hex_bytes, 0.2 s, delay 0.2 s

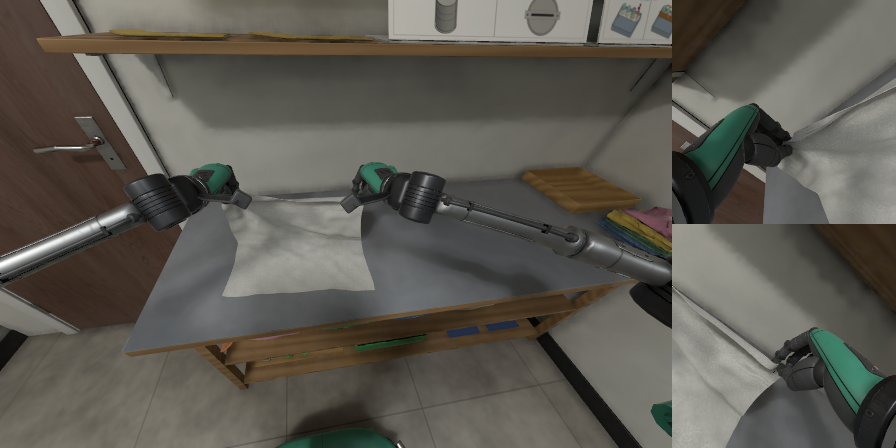R 71 317 446, -12 88 45, -22 -47 86, 0, tips 17 49 120, 29 54 125, 4 53 125, -13 49 121, -27 51 109. L -233 319 433, -2 89 46, 2 46 -89, 0, tips 14 -41 124, 21 -53 126, 3 -50 126, -13 -47 122, -28 -49 109. Base. Head -9 34. Camera 1282, 1 68 74, 100 -2 0

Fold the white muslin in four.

7E483D879800800800FFF8008008008008008008008008008008008008008008007F87BB8737FE7FA7F2FFF800800800800800800800800800800800800800800800800800800800800
